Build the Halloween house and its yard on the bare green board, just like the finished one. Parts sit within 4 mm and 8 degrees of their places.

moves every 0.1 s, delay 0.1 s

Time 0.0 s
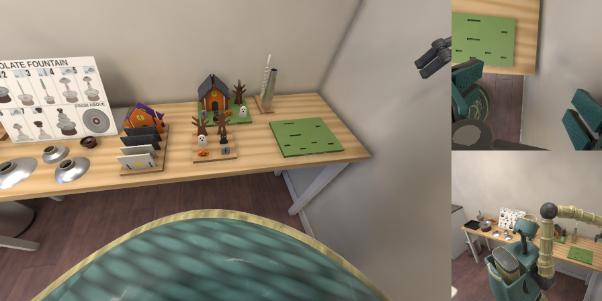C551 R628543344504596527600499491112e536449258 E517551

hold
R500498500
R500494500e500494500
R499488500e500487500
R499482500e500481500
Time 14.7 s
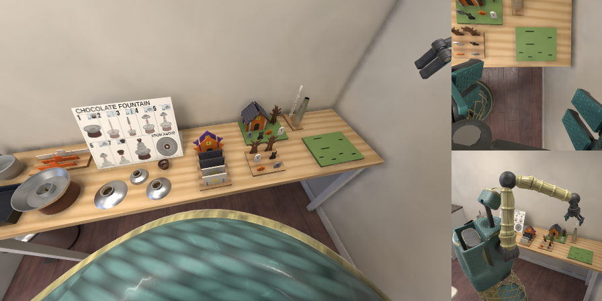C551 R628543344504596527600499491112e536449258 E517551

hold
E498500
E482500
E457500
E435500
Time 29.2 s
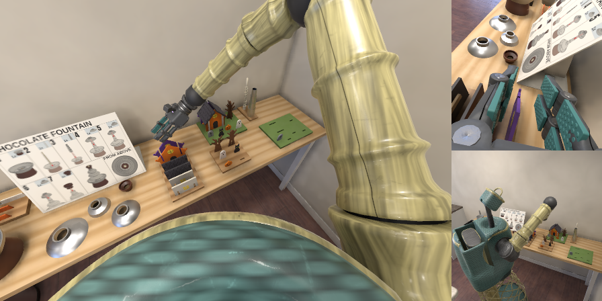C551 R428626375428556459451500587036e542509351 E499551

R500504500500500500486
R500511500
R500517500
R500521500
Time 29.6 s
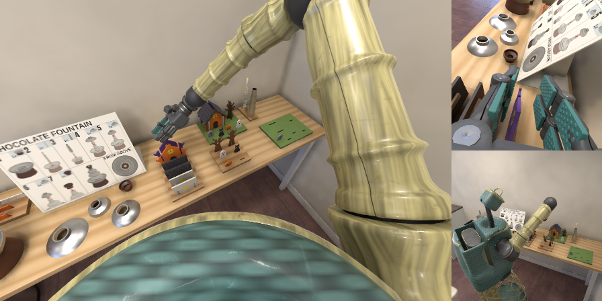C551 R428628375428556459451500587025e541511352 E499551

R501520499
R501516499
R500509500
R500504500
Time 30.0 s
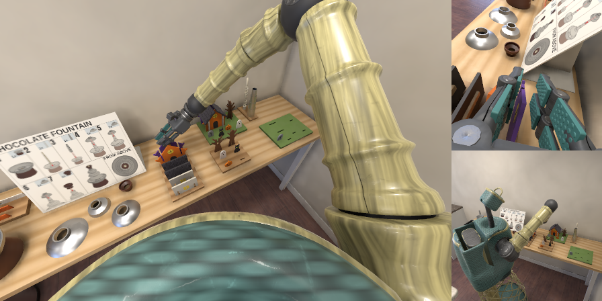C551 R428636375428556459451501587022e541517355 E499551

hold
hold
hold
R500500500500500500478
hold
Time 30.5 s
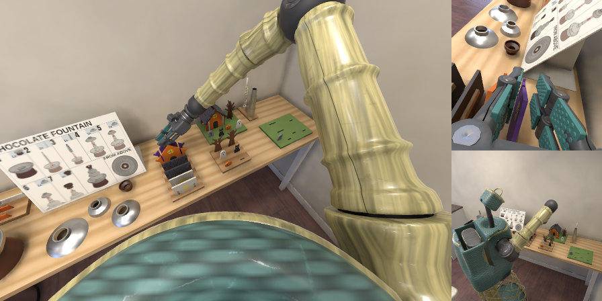C551 R428637375428556459451500587022e541518355 E499551

hold
hold
hold
hold
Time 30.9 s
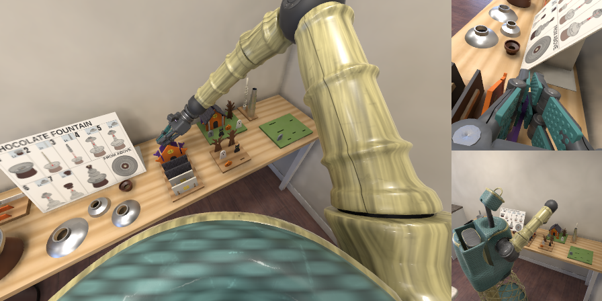C551 R428637375428556459451501587005e541518355 E499551

R499494500
R500486500
R508480503
R521478508
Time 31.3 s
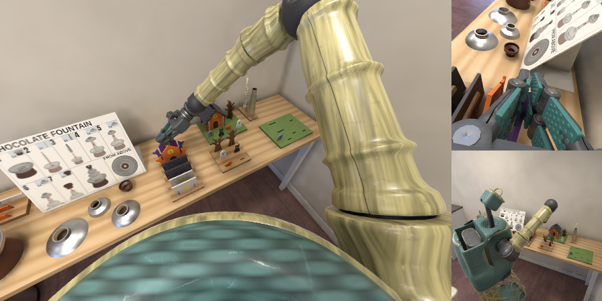C551 R429634375428556459451501587005e541516354 E499551

R534480515
R543487520
R546493521
R547497522
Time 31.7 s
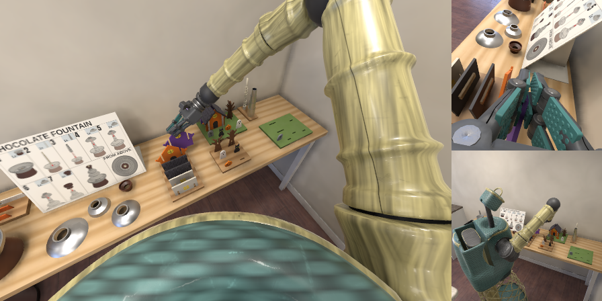C551 R444626382428556460452500587005e551509352 E499551

R547499522
R547500521
R547500521
R547500521
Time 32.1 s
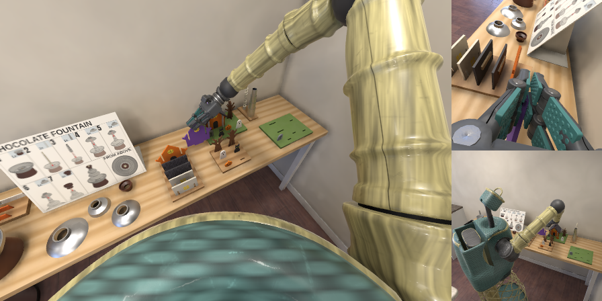C551 R465626391428556459451500587005e563509351 E499551

R547500522
R547500522
R547500521
R547500521
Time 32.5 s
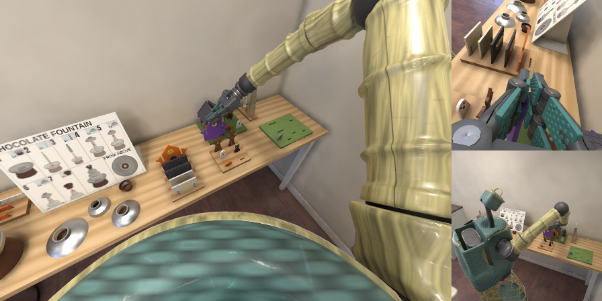C551 R486626401428556459451500587005e574511351 E499551

R547500522
R547500522
R547499522
R547499521501500500500
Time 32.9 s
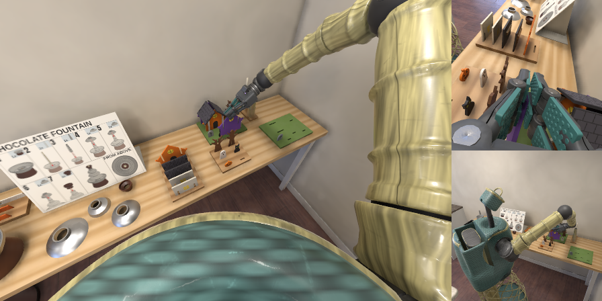C551 R507626410428556459451501587005e583514350 E499551

R546500521
R546500521
R547500522
R547499522
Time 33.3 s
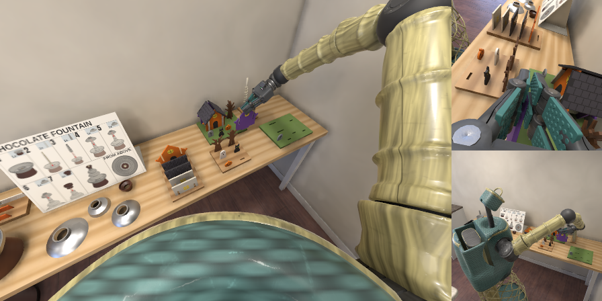C551 R527626420428556460451500587005e591519350 E499551

R547500521
R546500521
R546501521
R546502521
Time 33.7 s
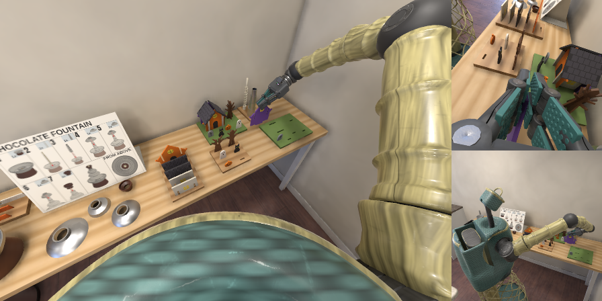C551 R548626429428556460451500587005e598526351 E499551

R544505520
R540507519
R530511514
R516513508
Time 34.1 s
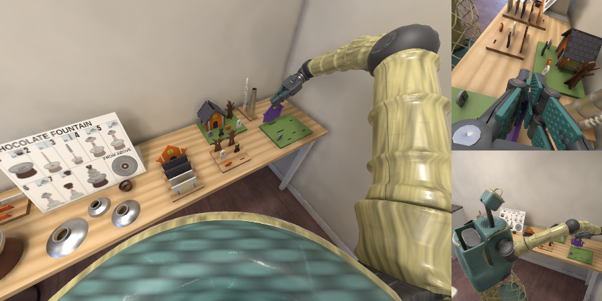C551 R567628438428556460451500587005e601538354 E499551

R505511503
hold
hold
R499499499
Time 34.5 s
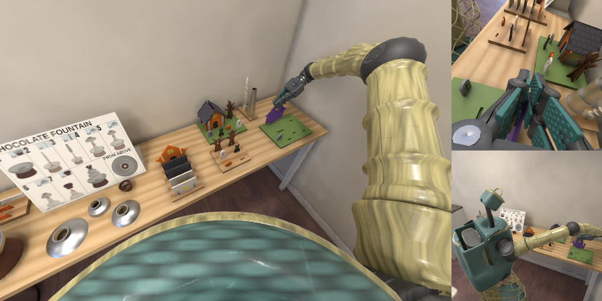C551 R570632439428556460451500587005e602544355 E499551

hold
hold
R499504500
R499508500
R499509500
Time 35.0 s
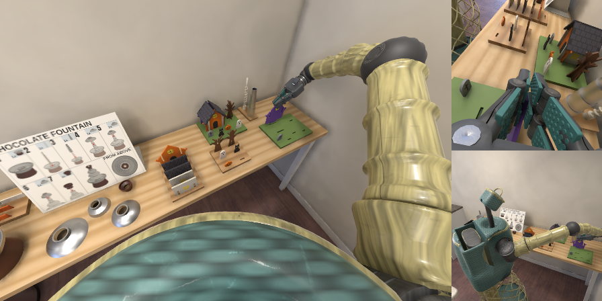C551 R570633439428556460451500587005e602545356 E499551

R499508500
R499507499
R499507499
R499506500
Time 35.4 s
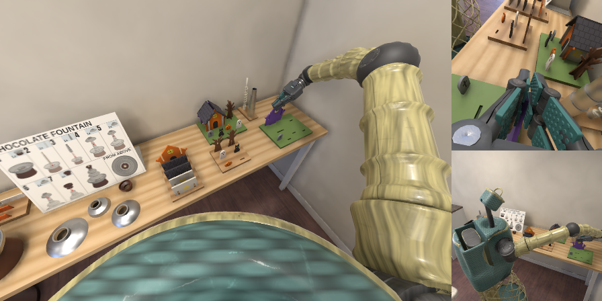C551 R570636439428556460451500587005e601547356 E499551

R500503500
hold
hold
R499501500
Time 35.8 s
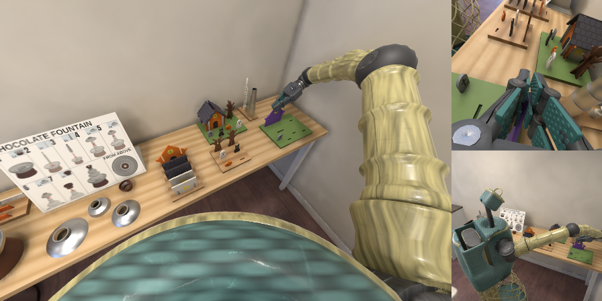C551 R570638439428556460451500587005e601548357 E499551

hold
R499501500500500499530
hold
hold
hold
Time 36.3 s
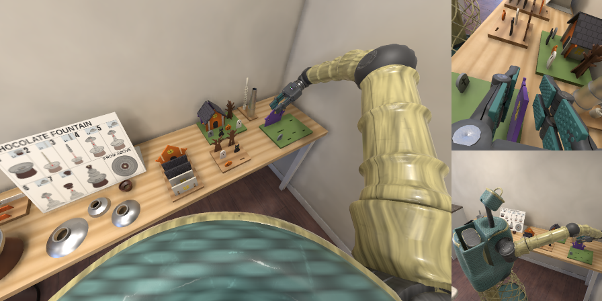C551 R570638439428557459451501587037e601548357 E499551

R500497499
R500490500
R497482499
R485477492
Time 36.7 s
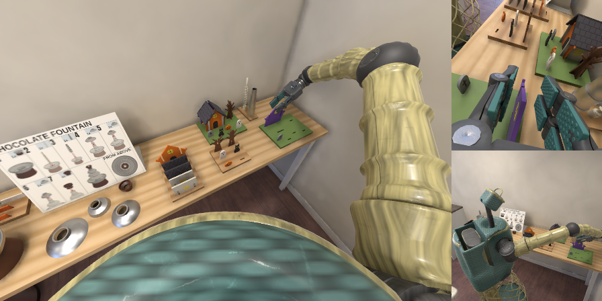C551 R570636439428557460451501587036e601547356 E499551

R472477484
R461481479
R455488476
R454493475
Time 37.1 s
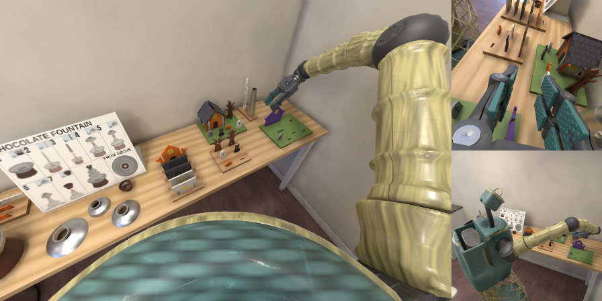C551 R557627432428557460451501587036e601533353 E499551

R454496475
R453497475
R453497475
R453497475
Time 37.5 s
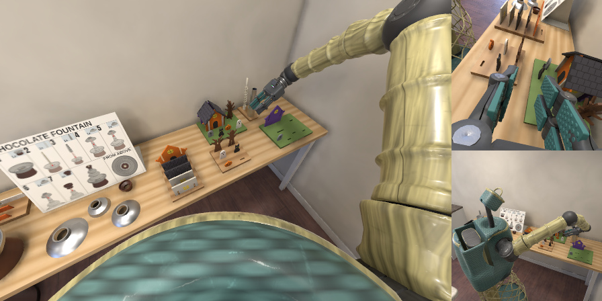C551 R536626421428557460451501587036e596521350 E499551

R453498475
R454497475
R454497475
R453497475
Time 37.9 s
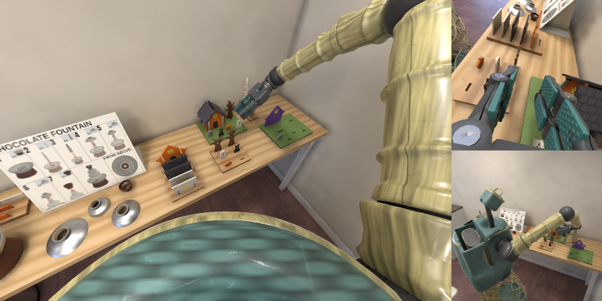C551 R516625410428557460451501587036e590514348 E499551

R453498475
R454498476
R454497475
R454497475
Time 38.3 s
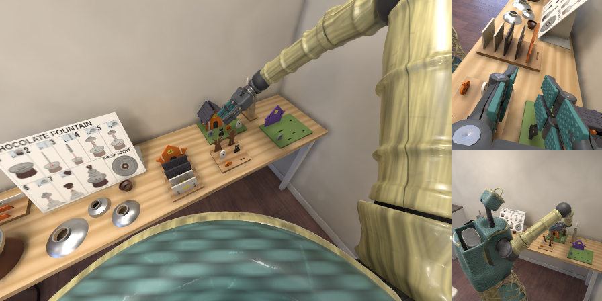C551 R496624400428557460451501587036e582508347 E499551

R453498475
R453498475501500500500
R454497475
R454496475
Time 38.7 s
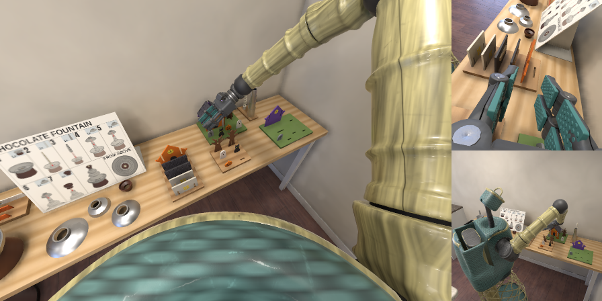C551 R475623389428557460451500587036e573505347 E499551

R454497475
R454498476
R454499475
R454499475500500500500
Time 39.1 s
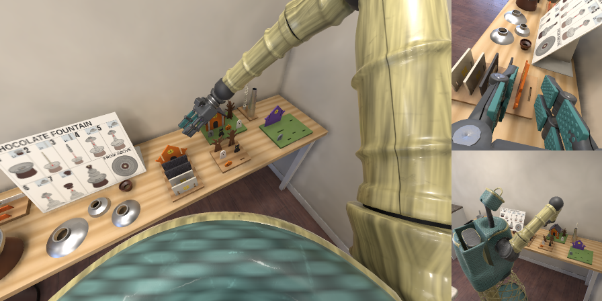C551 R455622378429557460451500587036e563502347 E499551

R455500475
R458503477
R463507480
R476511487
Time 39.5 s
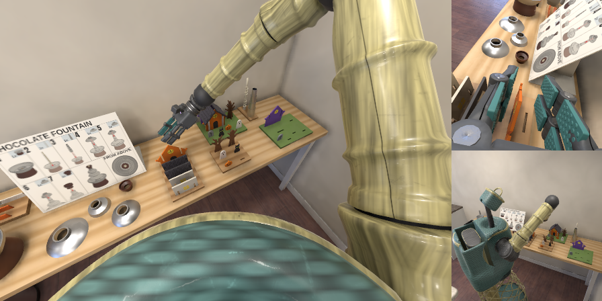C551 R436623368429558460451500587036e551503348 E499551

R489512494
R497508498
hold
hold
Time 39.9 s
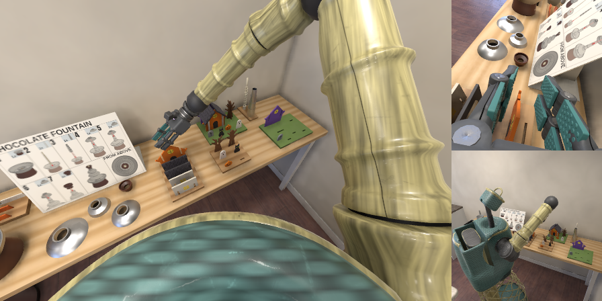C551 R431627365429557460451500587036e546506349 E499551

hold
R500506500
R500512501
R500518501
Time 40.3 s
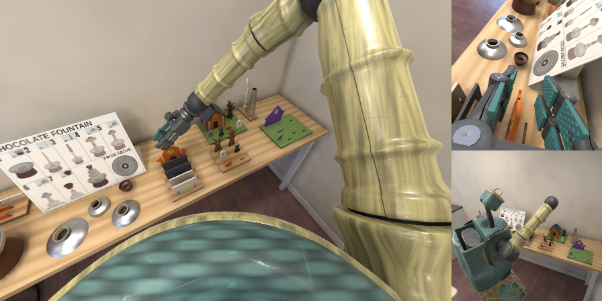C551 R431628365429557460451500587036e546507350 E499551

R501521500
R501521499
R500518500
R500514500
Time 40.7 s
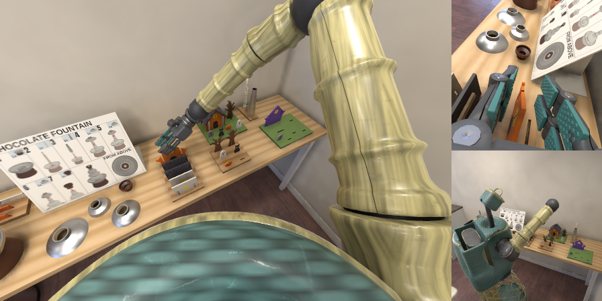C551 R431637365429557460451500587036e546514353 E499551

R500509500
R500504500
R500501500
hold
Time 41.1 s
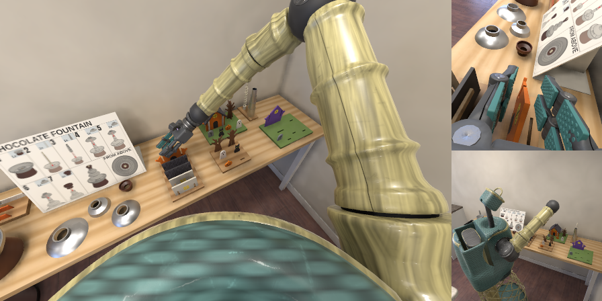C551 R431640365429557460451500587036e545517355 E499551

hold
R500500500500500500464
hold
hold
hold
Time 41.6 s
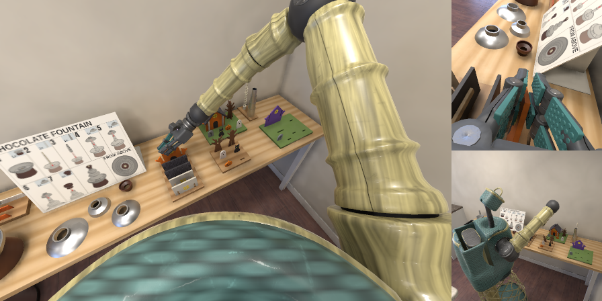C551 R431640365429557460451500587005e546517355 E499551

hold
hold
R500494500
R500485500
R504475502
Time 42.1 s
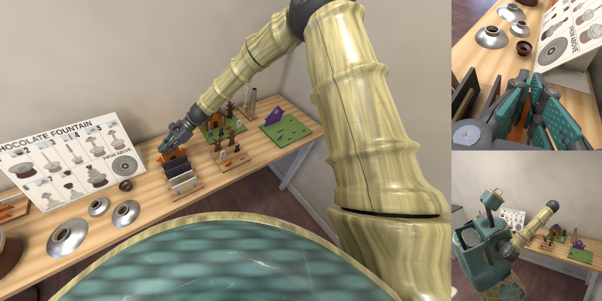C551 R432640365428557460451500587005e546516355 E499551

R510466506500500500500
R521467514
R534478522
R543489528e523491495
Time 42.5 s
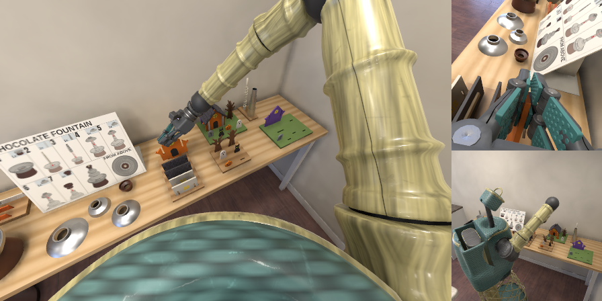C551 R436627369428558460452500587005e550507350 E499551

R546495531
R545499531
R544501530
R545502530
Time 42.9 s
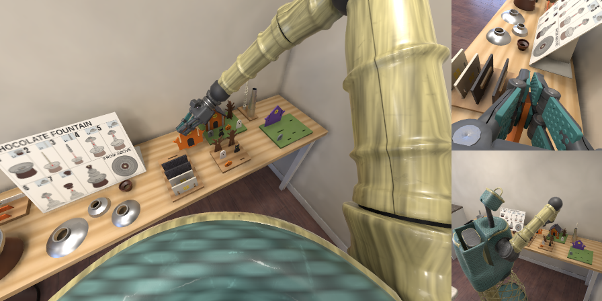C551 R456624381428557460451500587005e560505349 E499551

R546502530
R546502529
R547502527
R547502525
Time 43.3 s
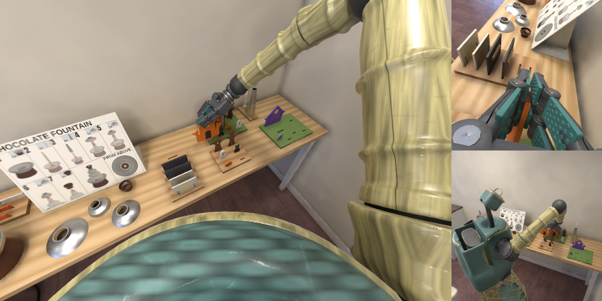C551 R476625394428557460451500587005e570507349 E499551

R548502524
R549502522
R550502520
R551502519
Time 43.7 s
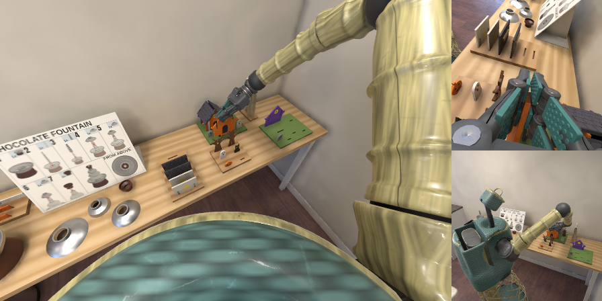C551 R497626405428557460451500587005e580511349 E499551

R551502517
R552502515
R553502513
R552501511
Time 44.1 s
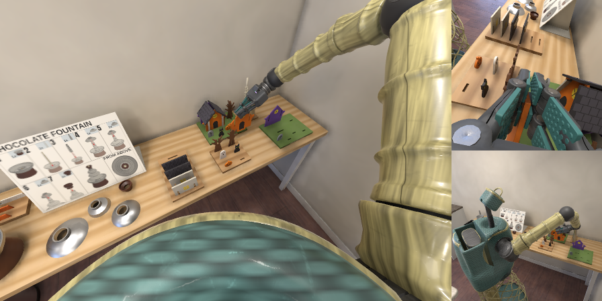C551 R520627412428557460451500587005e591515349 E499551

R553502509
R553502508
R553502508
R553503508
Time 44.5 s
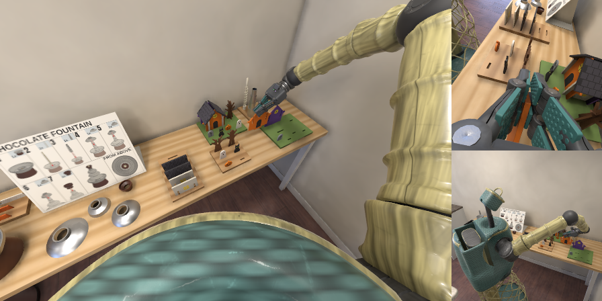C551 R544627417428557460451500587005e601519347 E499551

R553504508
R551506508
R546508507
R535512505
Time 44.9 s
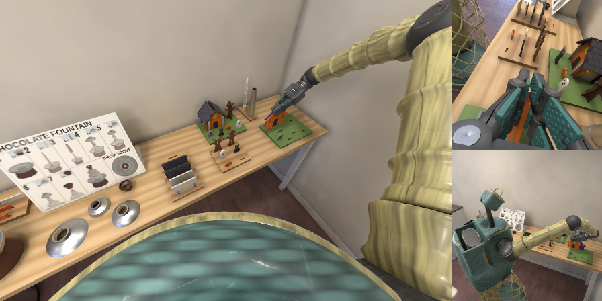C551 R567629420428557460451500587005e609525346 E499551

R520514502
R507512501
hold
hold
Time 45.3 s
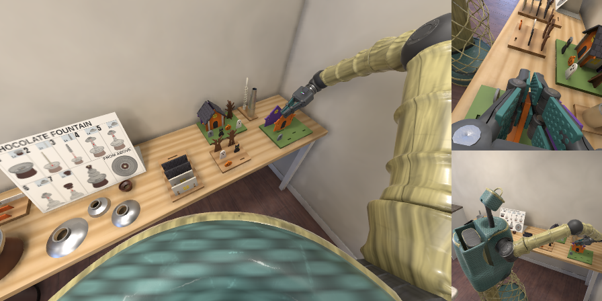C551 R578635422428557460451500587005e612531347 E499551

R499499499
hold
hold
R499503500
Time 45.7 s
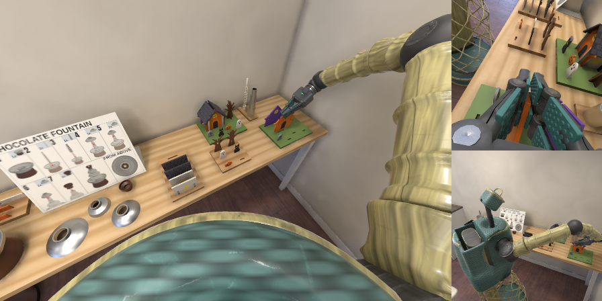C551 R578635422429557460451500587005e612532347 E499551

R498507500500500499500
R498509500
R499508500
R500507500
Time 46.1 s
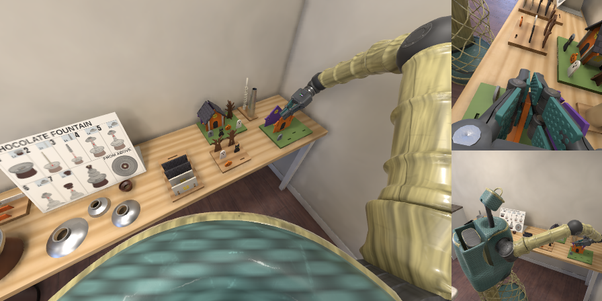C551 R577638422429558460451501587005e612533348 E499551

R500506500
R499505500
R499503500
hold
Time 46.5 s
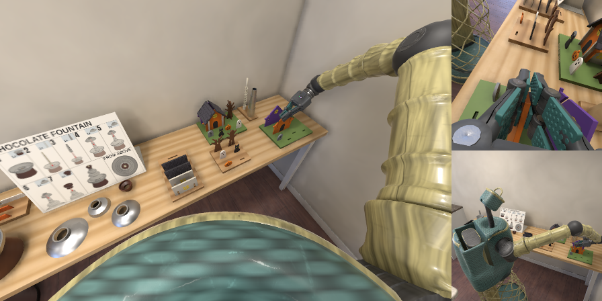C551 R577641422429558460451501587005e612535348 E499551

hold
R500500500500500500530
hold
R499500499
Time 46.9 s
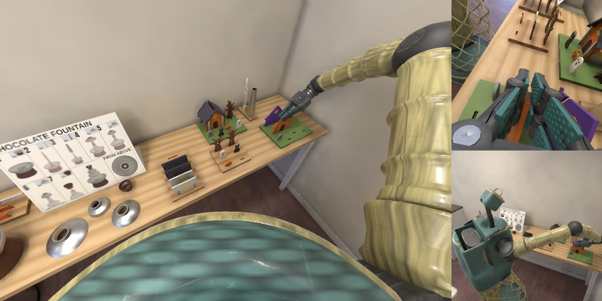C551 R577641422429557460451501587016e612535349 E499551

hold
hold
hold
R500495500
